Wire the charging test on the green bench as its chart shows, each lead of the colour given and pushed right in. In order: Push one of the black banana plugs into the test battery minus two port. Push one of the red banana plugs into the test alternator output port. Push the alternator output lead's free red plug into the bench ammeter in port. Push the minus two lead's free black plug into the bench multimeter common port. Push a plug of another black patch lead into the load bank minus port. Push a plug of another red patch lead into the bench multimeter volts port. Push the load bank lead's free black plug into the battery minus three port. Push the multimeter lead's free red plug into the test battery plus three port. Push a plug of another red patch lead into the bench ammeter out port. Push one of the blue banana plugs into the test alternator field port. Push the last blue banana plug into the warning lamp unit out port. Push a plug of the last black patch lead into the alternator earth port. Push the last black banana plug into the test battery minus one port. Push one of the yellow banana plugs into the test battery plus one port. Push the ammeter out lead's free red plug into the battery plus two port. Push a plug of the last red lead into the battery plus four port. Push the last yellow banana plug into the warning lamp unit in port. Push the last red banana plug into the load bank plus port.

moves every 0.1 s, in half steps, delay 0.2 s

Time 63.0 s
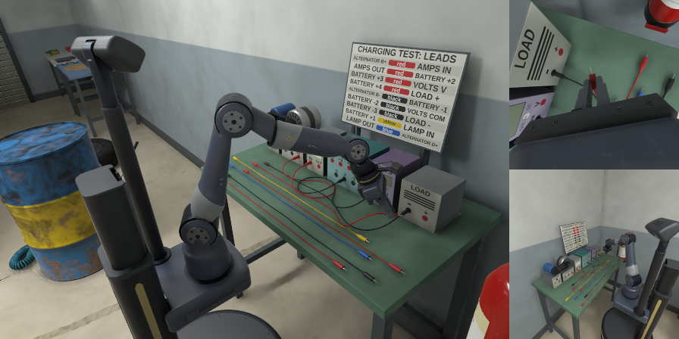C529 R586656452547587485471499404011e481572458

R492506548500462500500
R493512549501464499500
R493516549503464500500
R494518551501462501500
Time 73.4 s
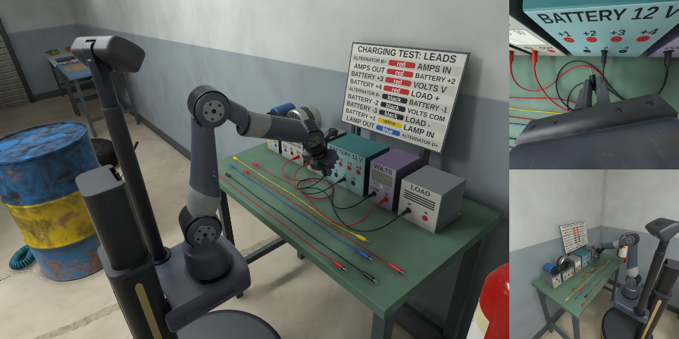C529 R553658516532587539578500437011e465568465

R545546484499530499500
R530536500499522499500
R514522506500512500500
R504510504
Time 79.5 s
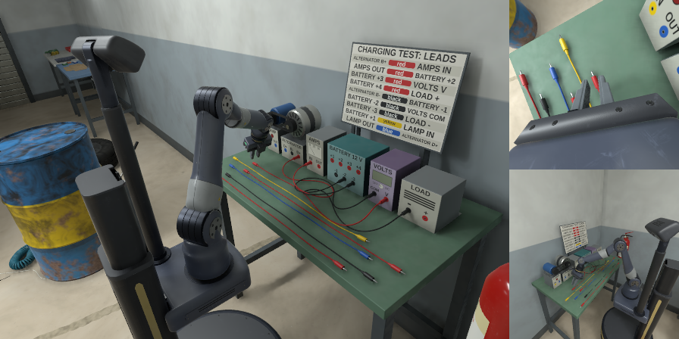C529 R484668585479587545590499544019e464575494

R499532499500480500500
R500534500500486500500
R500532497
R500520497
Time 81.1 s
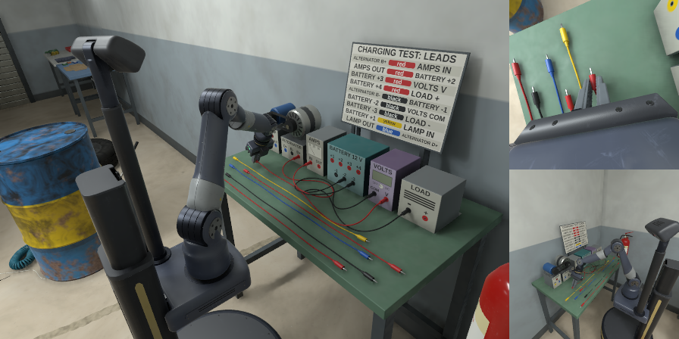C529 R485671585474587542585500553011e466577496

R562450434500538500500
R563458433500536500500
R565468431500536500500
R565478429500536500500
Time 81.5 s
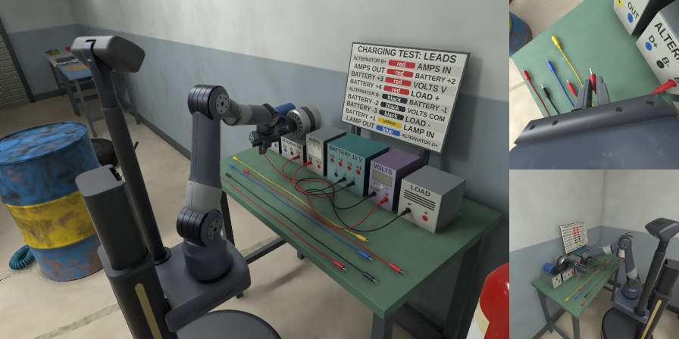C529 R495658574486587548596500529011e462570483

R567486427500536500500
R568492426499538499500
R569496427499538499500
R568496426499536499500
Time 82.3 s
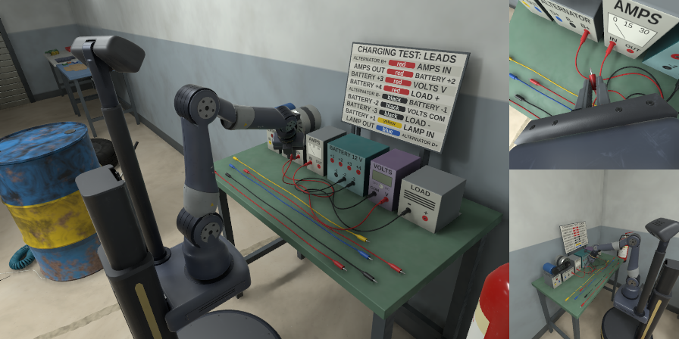C529 R524652543513587548597499474011e457566467

R572494430499536499500
R575494431499536499500
R576492435500538500500
R577494439500538500500
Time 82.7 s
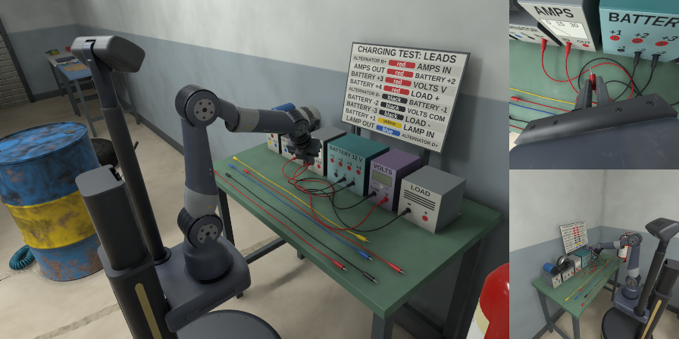C529 R538651529525587543587500451011e458566464

R571506453499536499500
R561518472499532499500
R542526492500524500500
R525526504500516500500
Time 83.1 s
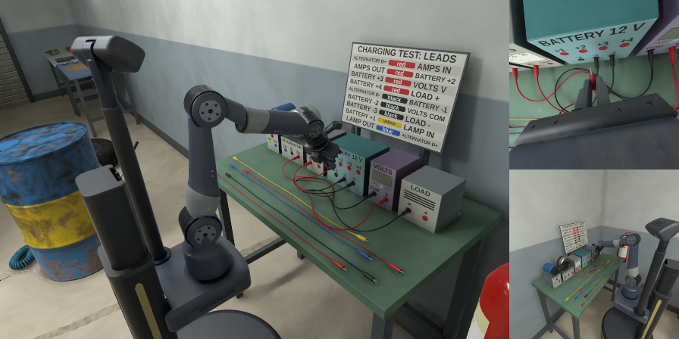C529 R554650516536587535570500429011e464567465

R510516505
R501504501500502500500
R497500500
hold
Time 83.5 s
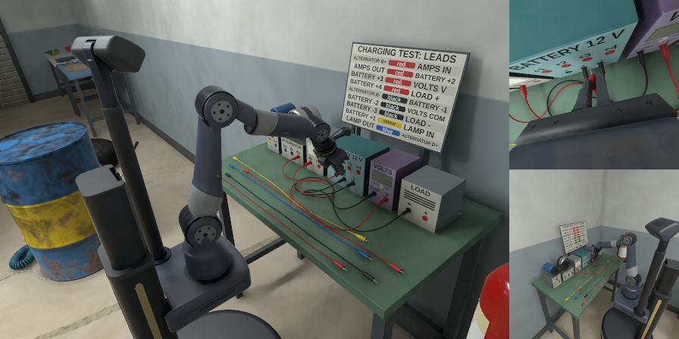C529 R563656515541587528558499418011e470569467

hold
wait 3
R499500501
hold
R499500499
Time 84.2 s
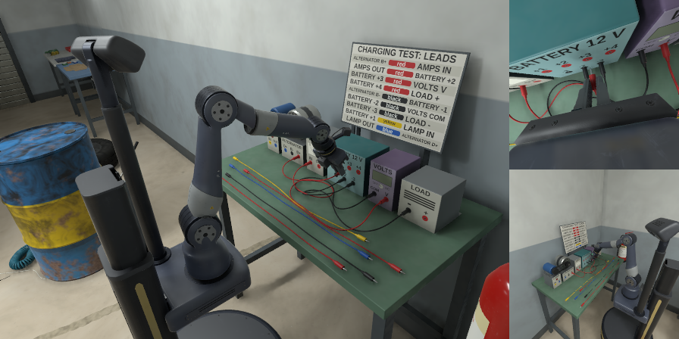C529 R563656515541587528557500418011e470569467

hold
R504498502
R511496506499502499500
R516498509
R518498511
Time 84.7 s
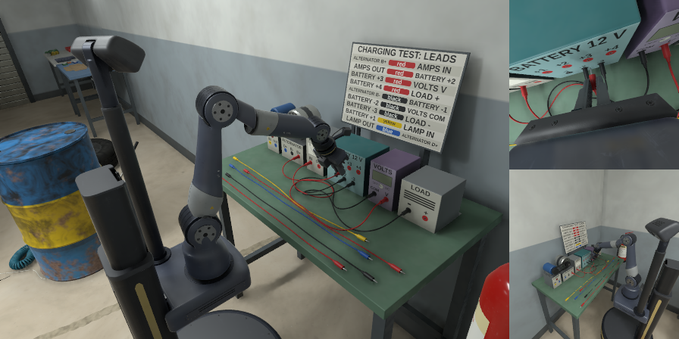C529 R563656515541587528557499418011e470569468

R518498511
R516498512
R518498511
R519498512
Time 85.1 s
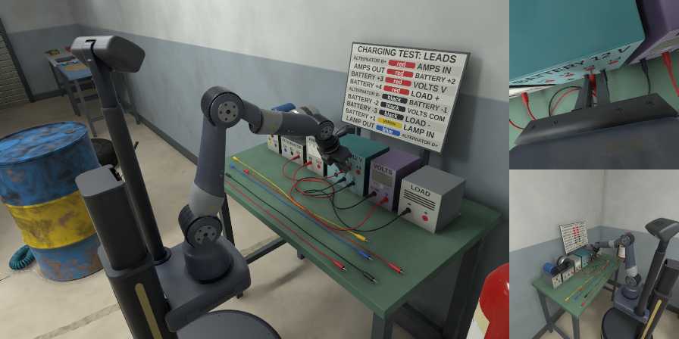C529 R566655518541587527557499418011e473570470

R518498511
hold
hold
R504498502
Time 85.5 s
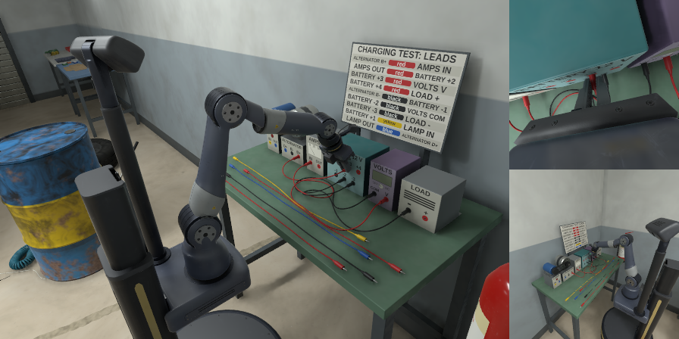C529 R569655519540588526557499418011e476571471

R500498497500500500510
R500498497500500500508
hold
hold
R497496497
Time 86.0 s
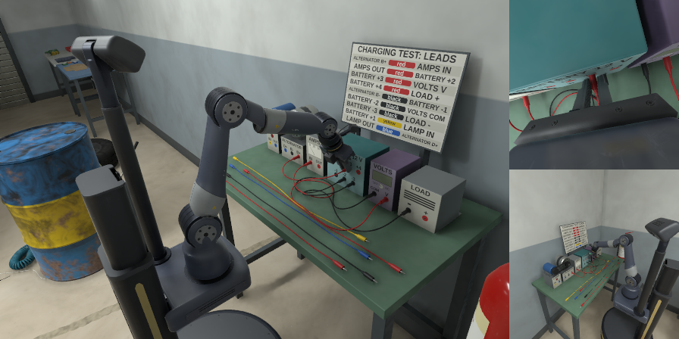C529 R569655519540588526557499418019e475571471

R492484494
R481468490500498500500
R464452492500488500500
R446444503500476500500
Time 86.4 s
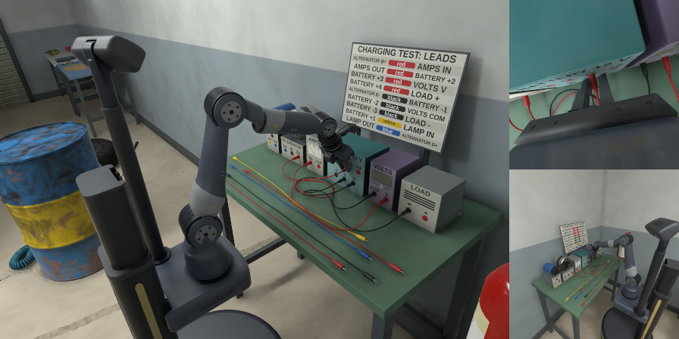C529 R569655519540588527557499418019e474571470

R426458526500468500500
R411482547500466500500
R406492557500464500500
R405494558500462500500
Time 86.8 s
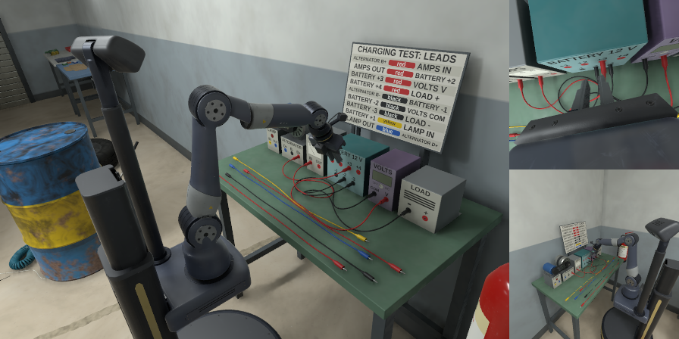C529 R557644520536587533569498428019e464567466

R405496558501462501500
R405498558501464501500
R406500560501464501500
R406500560500464500500
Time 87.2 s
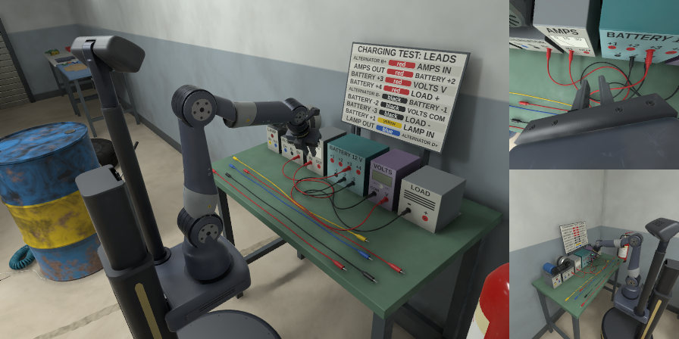C529 R536643533526587541586498449019e455566464

R405500558501464501500
R405500558501464501500
R403504560501462501500
R405508558501462501500
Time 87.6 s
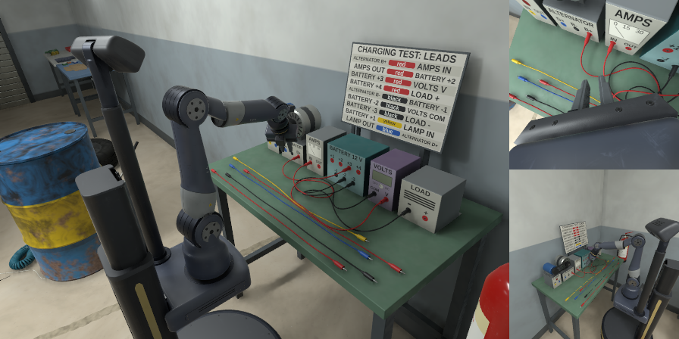C529 R515643545514587547597498474019e450565462

R409520557501462501500
R413534556501462501500
R416548553501462501500
R421558549501462501500
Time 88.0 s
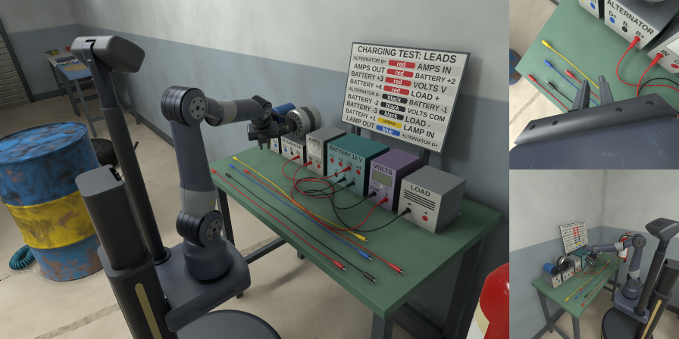C529 R495645558501587549600498502019e450565465

R434568540501464501500
R450574531501466501500
R473564518501474501500
R491546505500482500500
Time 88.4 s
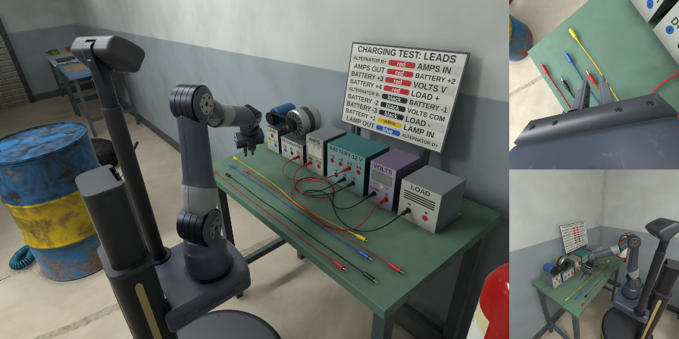C529 R478658569486587547595499530019e453567474

R499524499
hold
hold
hold
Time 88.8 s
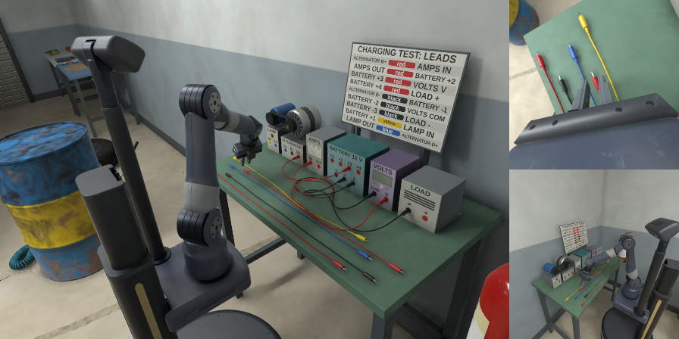C529 R474668571480587545590499543019e457569482

hold
R501498499
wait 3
R501504499501494501500
R501512499501486501500
R503522497500480500500
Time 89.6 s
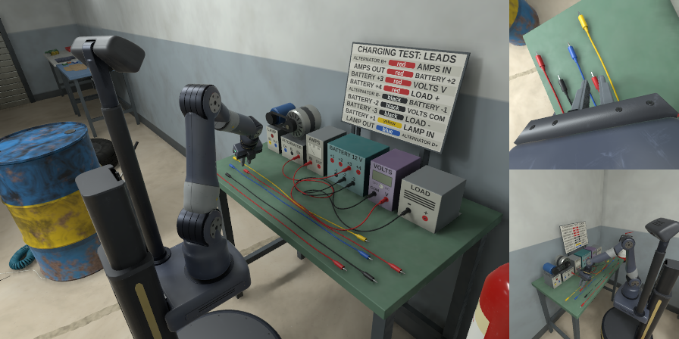C529 R474668571480587545590499543019e457569482

R500530497500478500500
R500534497501484501500
R500534497
R500522497
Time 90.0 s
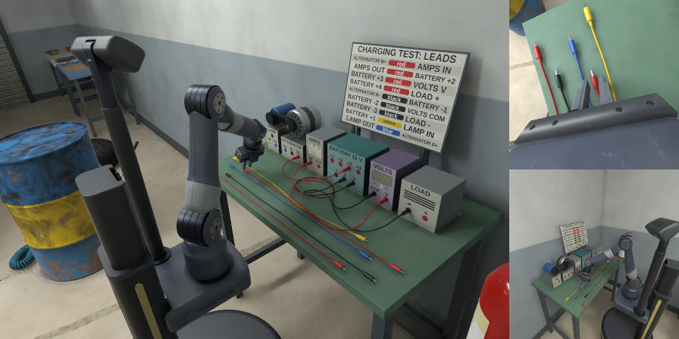C529 R474672571474587543585499553019e460571487

R499508499
R500502500
hold
R500502500500500500481
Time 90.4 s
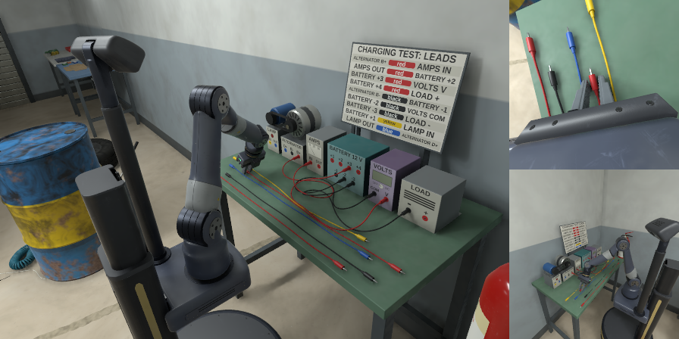C529 R474678571472586542582499557019e462573490

hold
hold
hold
R501492499
R501476499
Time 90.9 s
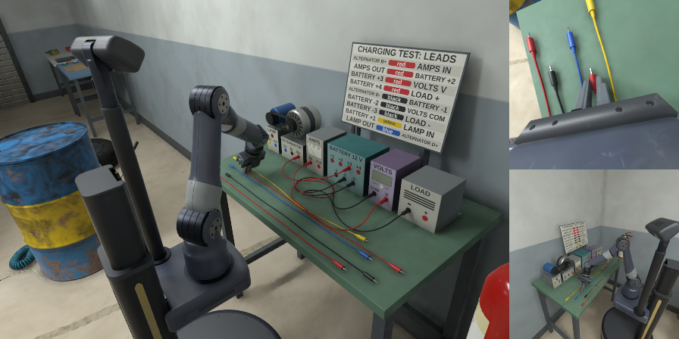C529 R474678571471586542582500557011e462573490

R503454497500508500500
R506438495500522500500
R516432488500532500500
R532440482500534500500
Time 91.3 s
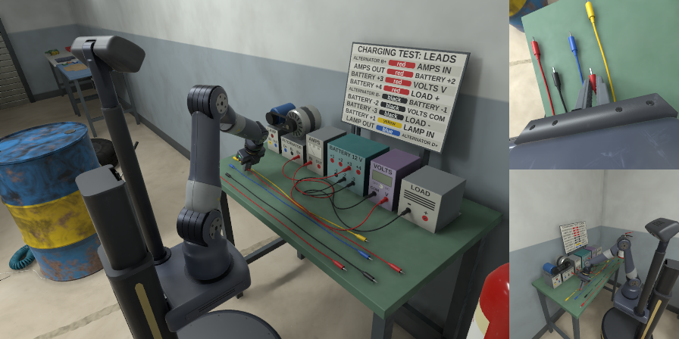C529 R475673571472586542583500555011e460571487

R545450476500536500500
R551454473500536500500
R553462472500536500500
R557470471500538500500
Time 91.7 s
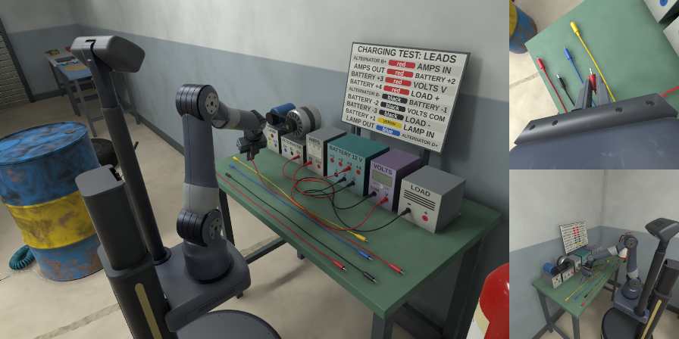C529 R481660568484586548595500532011e455568476

R558482469499538499500
R564490467499536499500
R567496467500536500500
R567498467500538500500
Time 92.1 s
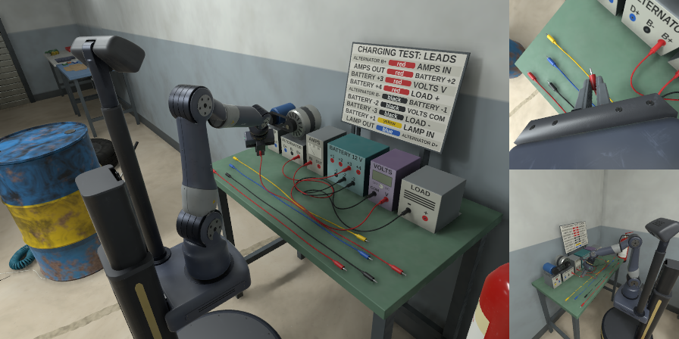C529 R493653562498587550600500505011e453566469

R566500466500538500500
R567500464500536500500
R567504467499536499500
R565508471499538499500
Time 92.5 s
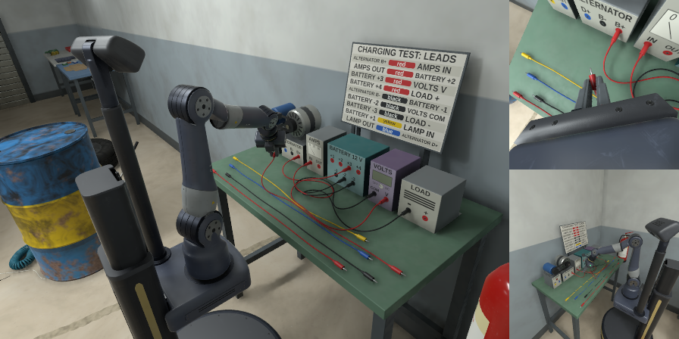C529 R508653555511587549597500477011e453566467

R562516474500538500500
R562522477500536500500
R562530479499536499500
R559536482499536499500
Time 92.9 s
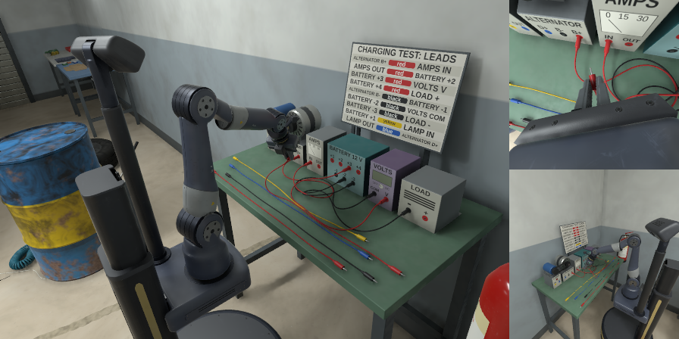C529 R522655548524587543587500450011e456566469

R554540489500536500500
R544540498500534500500
R534536505500528500500
R521530508500520500500
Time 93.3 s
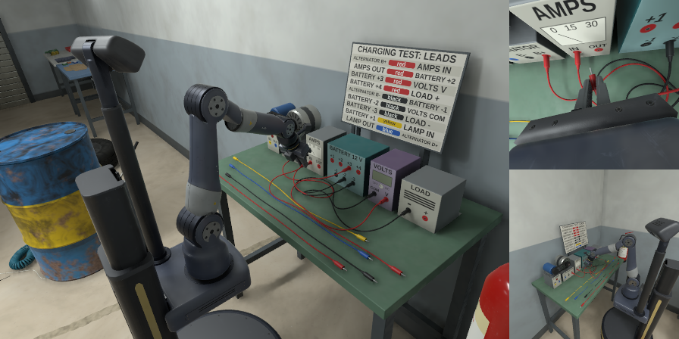C529 R535663545535587535570500429011e463569475

R511518506501512499500
hold
hold
hold
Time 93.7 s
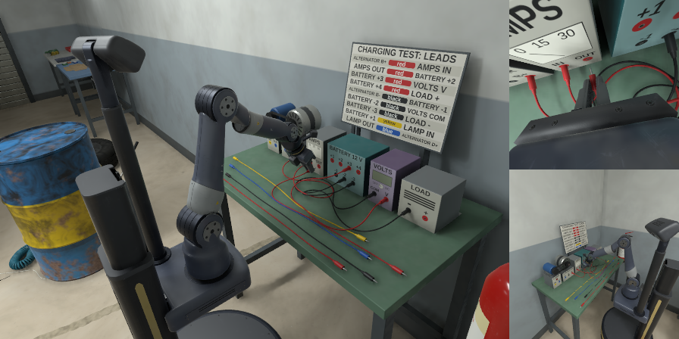C529 R541669547541587529558500418011e468571480

hold
hold
R507498505499502499500
R514498509
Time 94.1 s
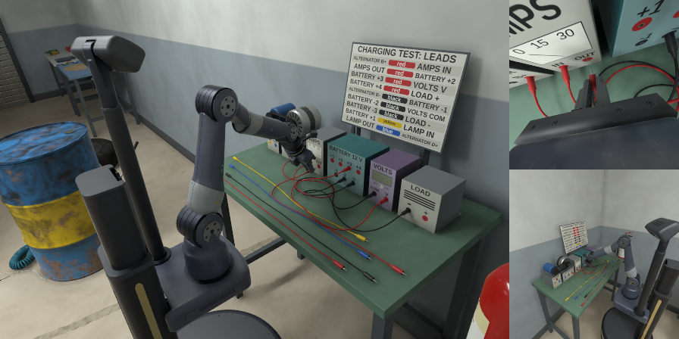C529 R541669547541587529557500418011e468571480

R518498511
R516498509
R516498509
R518498511500500500500
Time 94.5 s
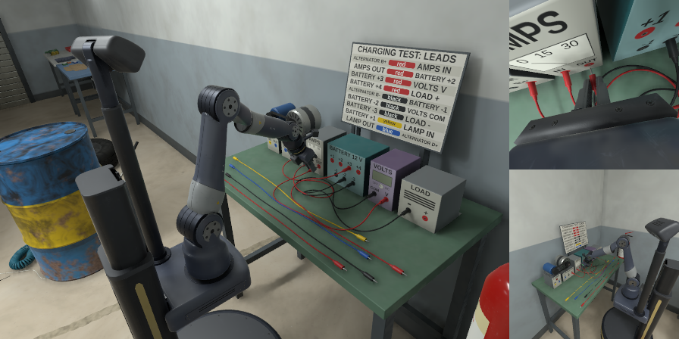C529 R543669549542587528557499418011e470572482

R522498513
R518498511
R516498509
hold
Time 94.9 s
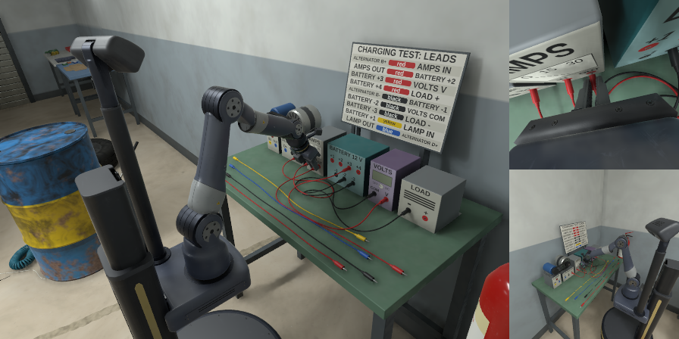C529 R546669551541587527557499418011e472574484

R510498505
hold
hold
R504498502501500499500
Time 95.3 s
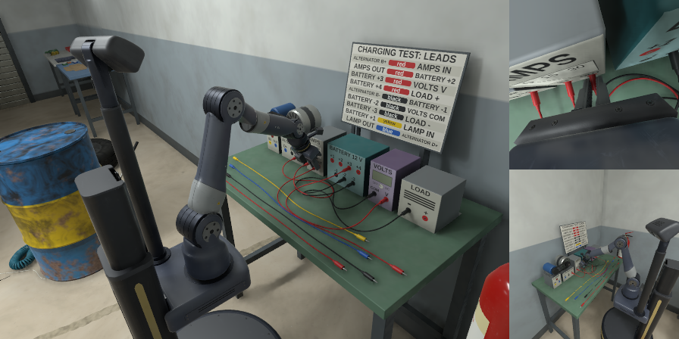C529 R547669551540587527557499418011e473574485

R501500499500500500510
R499500499500500500508
hold
hold
R497494497
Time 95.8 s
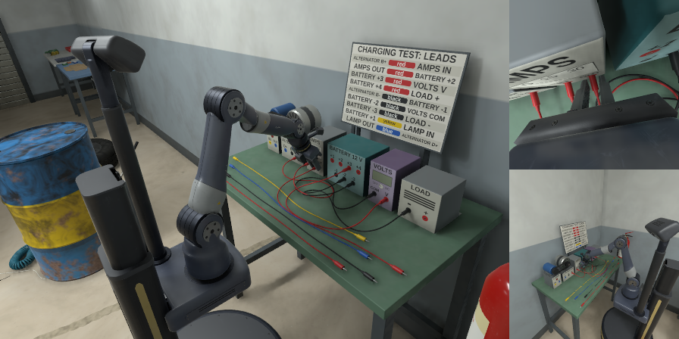C529 R547669551540588527557499418020e473574485

R493482493
R485468489500498500500
R469452490500488500500
R454440493500476500500
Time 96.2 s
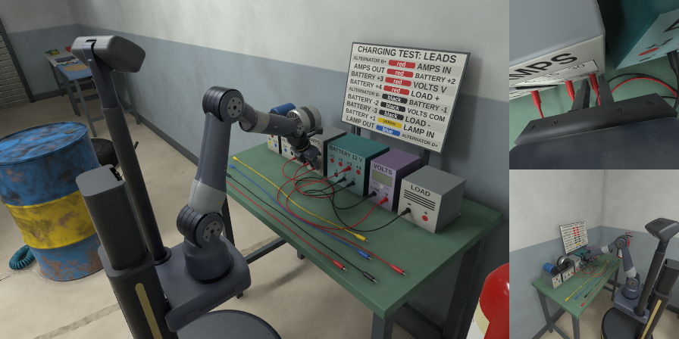C529 R546668551540587527557499418019e472573484

R436446509500468500500
R420460528500464500500
R414472536500464500500
R414478539500464500500
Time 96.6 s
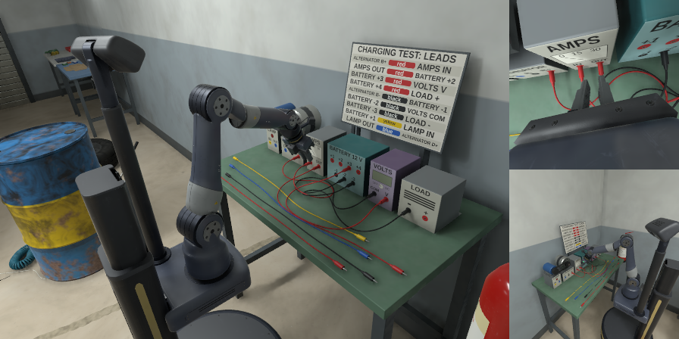C529 R536657550536587533569499428019e463569476

R414486539501464501500
R411492539501462501500
R411496539500462500500
R410500540500464500500
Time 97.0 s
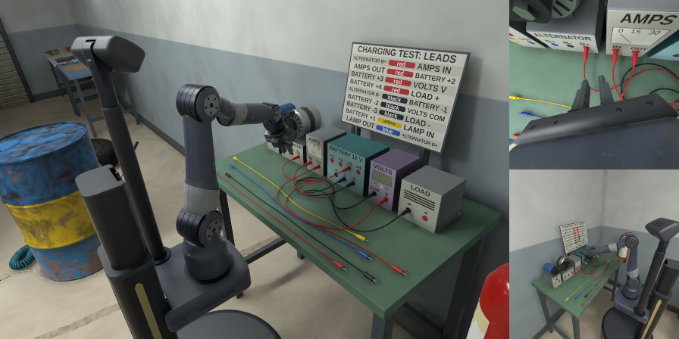C529 R517652559526587541586499449019e457567473

R410500540501464501500
R409498539501462501500
R411500539501462501500
R411502539501464501500
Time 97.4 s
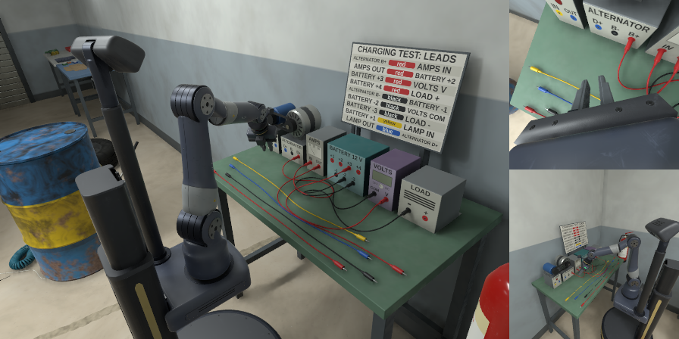C529 R500652567515587546596498472019e453567473

R411508539501464501500
R411514539501462501500
R416522538501464501500
R420530536501464501500
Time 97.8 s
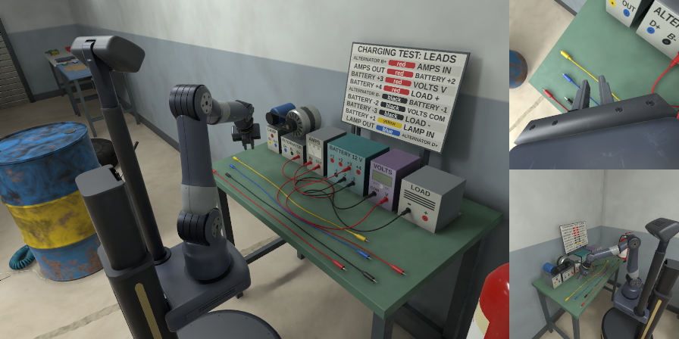C529 R480652575502587549600499499019e452567476

R435544529501464501500
R455552519500466500500
R475548509500474500500
R491536502501484501500
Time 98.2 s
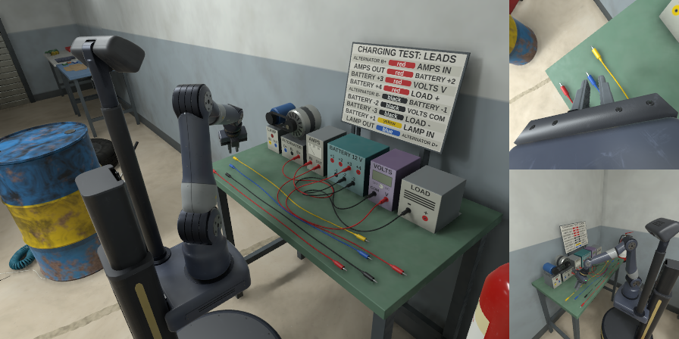C529 R461659584486587547595499530019e452569484

R500520497501492501500
R503506497
hold
hold
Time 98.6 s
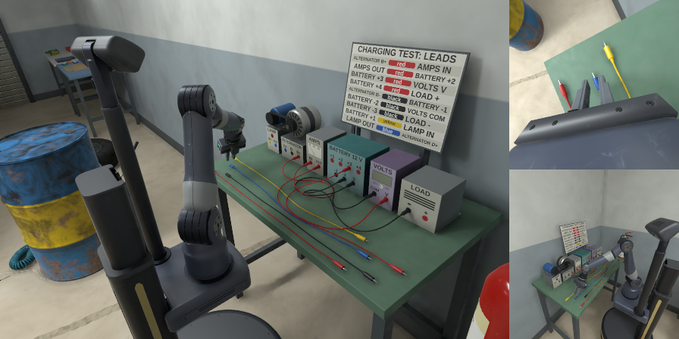C529 R457668586479587545590499543019e453572491

R500504497500494500500
R500512497500486500500
R503524497500480500500
R503532497500478500500
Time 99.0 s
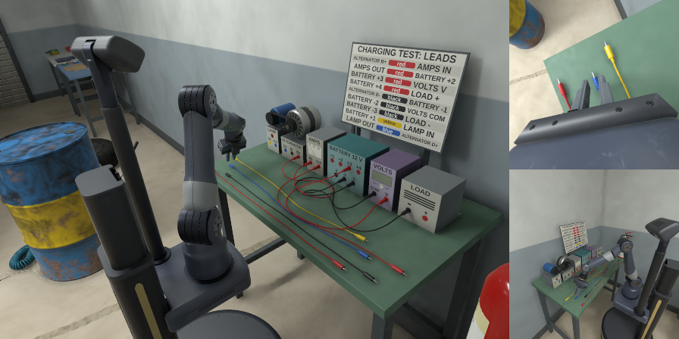C529 R457669586478587544589499546019e453572491

R503534497501484501500
R502532496
R500522497500498500500
R500508497
